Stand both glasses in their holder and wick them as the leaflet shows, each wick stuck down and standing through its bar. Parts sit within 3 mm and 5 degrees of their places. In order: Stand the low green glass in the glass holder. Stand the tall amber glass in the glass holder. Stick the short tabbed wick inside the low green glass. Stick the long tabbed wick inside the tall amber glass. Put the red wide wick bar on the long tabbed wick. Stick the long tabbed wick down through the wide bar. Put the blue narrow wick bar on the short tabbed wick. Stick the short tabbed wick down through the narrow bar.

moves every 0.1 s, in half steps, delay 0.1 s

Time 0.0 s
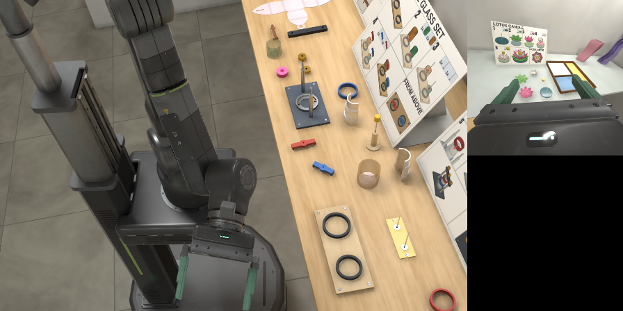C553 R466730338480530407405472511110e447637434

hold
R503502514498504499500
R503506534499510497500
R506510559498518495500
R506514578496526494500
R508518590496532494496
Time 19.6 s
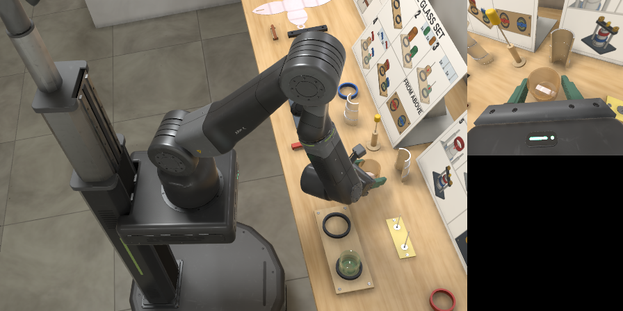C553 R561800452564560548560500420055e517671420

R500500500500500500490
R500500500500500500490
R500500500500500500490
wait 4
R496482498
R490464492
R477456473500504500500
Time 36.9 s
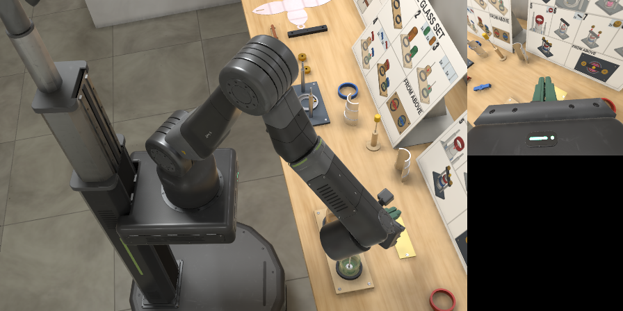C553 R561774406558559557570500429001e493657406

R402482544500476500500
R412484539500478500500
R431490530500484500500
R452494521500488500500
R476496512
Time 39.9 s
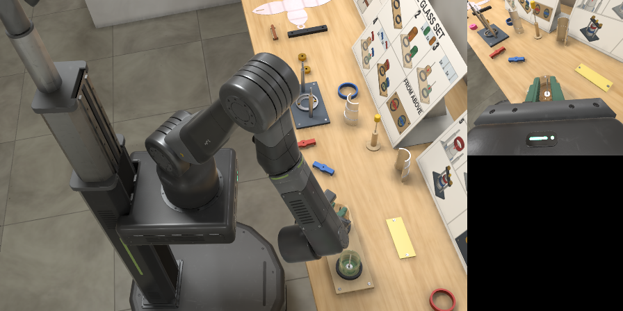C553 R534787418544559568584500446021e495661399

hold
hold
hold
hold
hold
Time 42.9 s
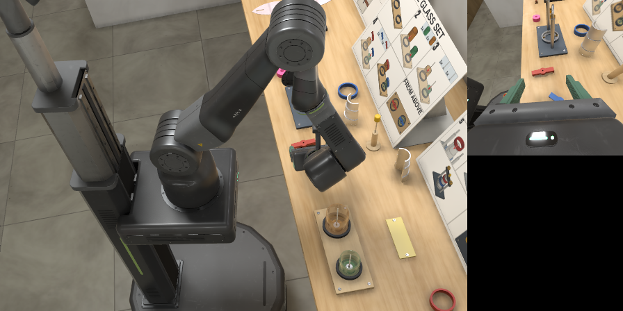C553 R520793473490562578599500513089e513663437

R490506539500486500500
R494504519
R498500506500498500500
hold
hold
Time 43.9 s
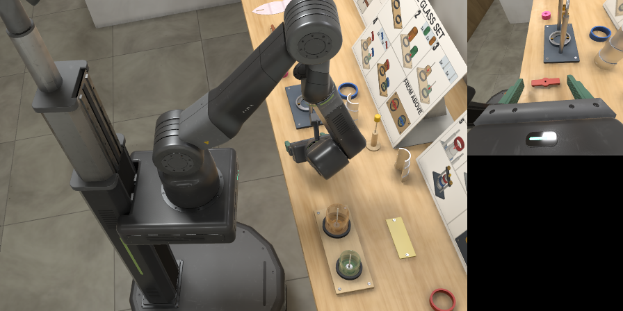C553 R518801483483562577598501521089e521671445

R495528517
R496516509
hold
R498498499
R498498499501500498460
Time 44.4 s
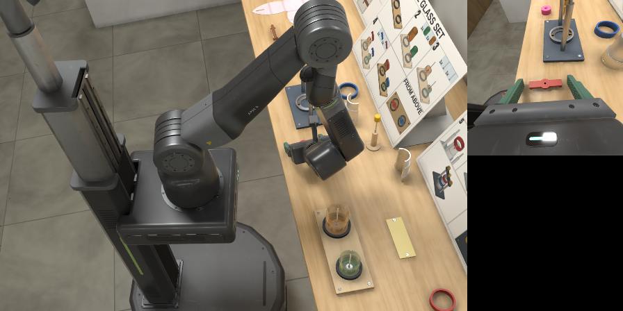C553 R518805485483562577598500521089e525674446

R498498499500500500460
R498498499500500500460
hold
R498500499500500500460
R498500499500500500490
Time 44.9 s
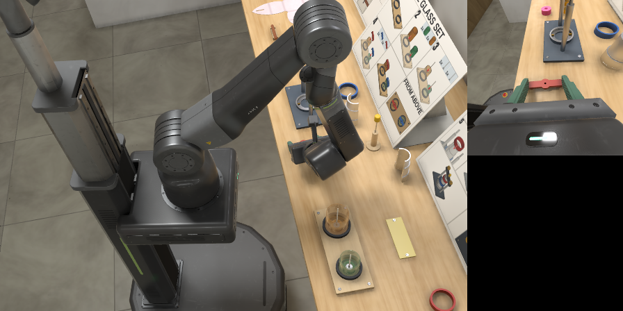C553 R517805485483562577598500521067e524674446

R500500500500500500490
R500500500500500500490
hold
R497500501
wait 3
R498478499
R498454499500504500500
R500430500498512499500
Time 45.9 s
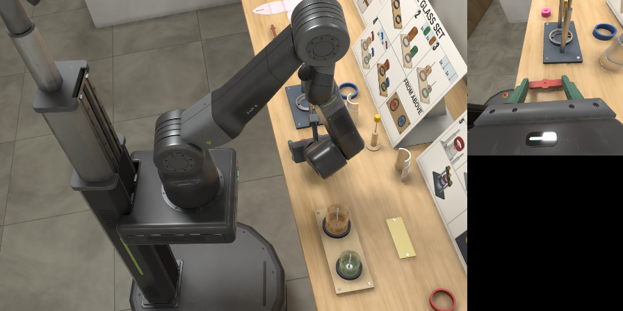C553 R518802485484562577598500520067e523673446

R502420494500522500500
R506430481500530500500
R510450465501534498500
R515470454501536498500
R516484446502538501500
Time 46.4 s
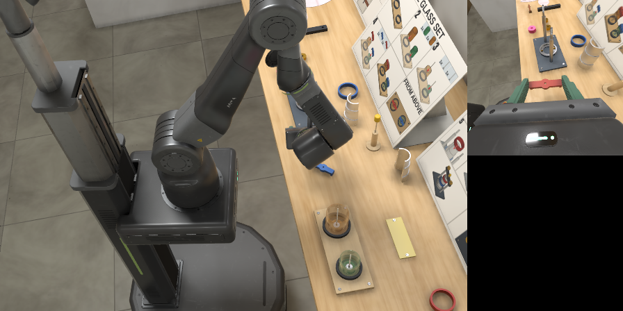C553 R520785478506562578600499492067e502655439

R515492443502540501500
R515494443500538500500
R513494443498538499500
R516492442498538499500
R514492441500538500500
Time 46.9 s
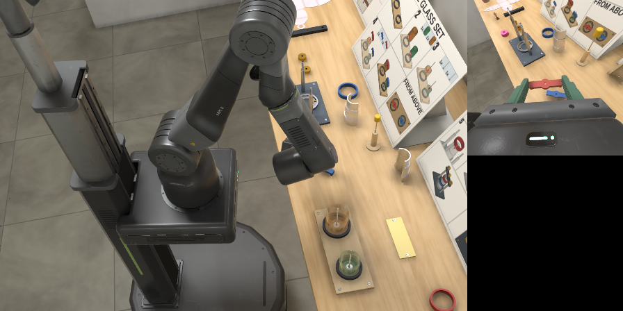C553 R525783463533562571591500458067e496652427

R514494441500538500500
R514494441500538500500
R514492441500538500500
R512492440500538500500
R512494440498540499500
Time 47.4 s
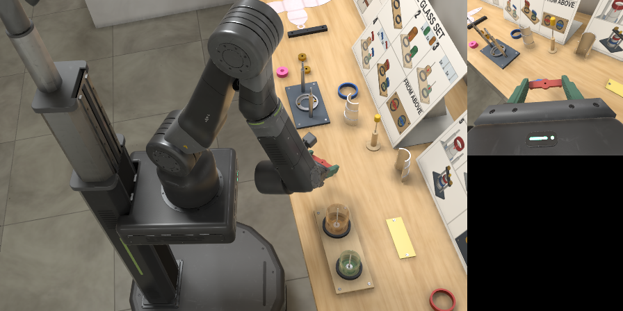C553 R528781448554562557573500431067e490651420

R513494438498540499500
R513492438500538500500
R512492440500538500500
R510494439500538500500
R511494437500538500500
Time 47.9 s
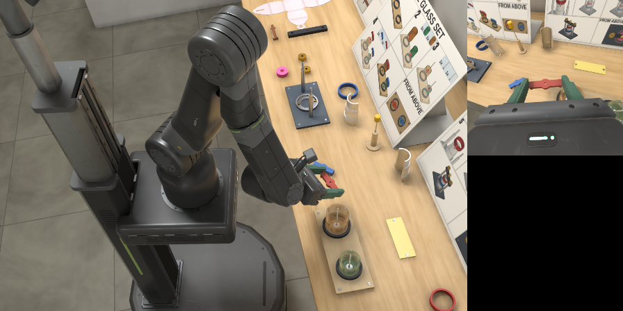C553 R532780431571562534543500410067e483649415

R511492437498538499500
R510492446498534499500
R505494457500528500500
R504496476500516500500
hold
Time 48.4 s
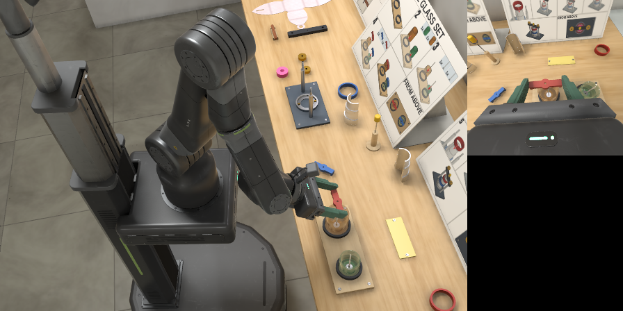C553 R534778417577562512515500401067e478648412

R500500500
hold
hold
R499506502
R499514502
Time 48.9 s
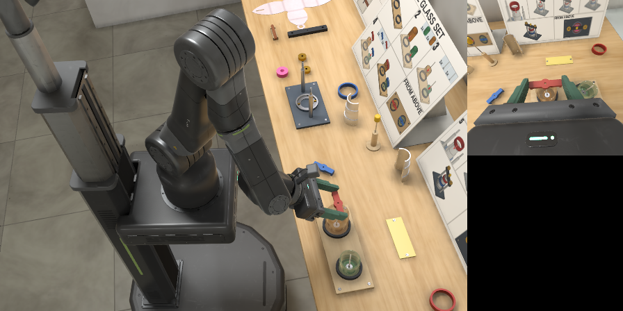C553 R534778416578562511514500401067e478648411

R500518500
R500518500
R499518502
R497518501
R497518501
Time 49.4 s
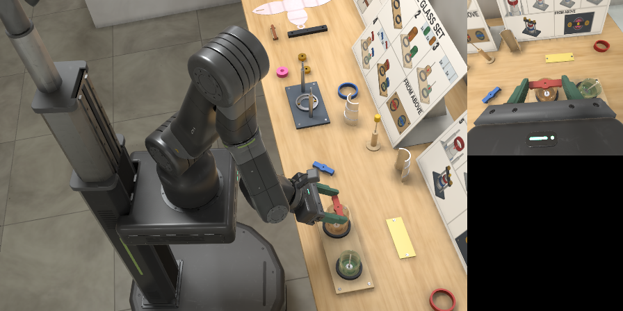C553 R534784416578562511514500401067e484653405

R499518502
R499518502
R499516502
R499510502
hold
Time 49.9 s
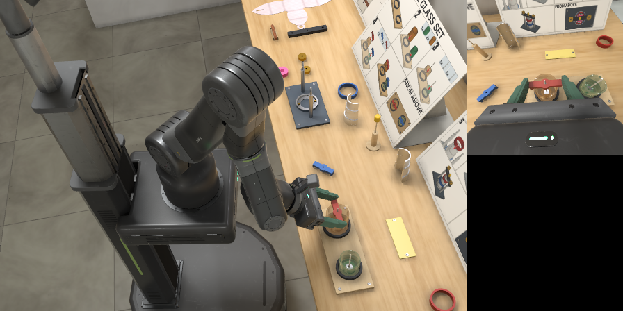C553 R534788416578562511514500401067e488657400

hold
hold
R499500502500502500514
hold
hold
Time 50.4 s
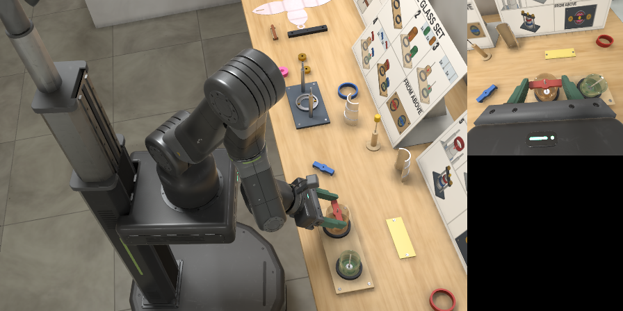C553 R534788416578562510513500401067e489658399

hold
R500498500
hold
hold
hold
R499494502498498499500
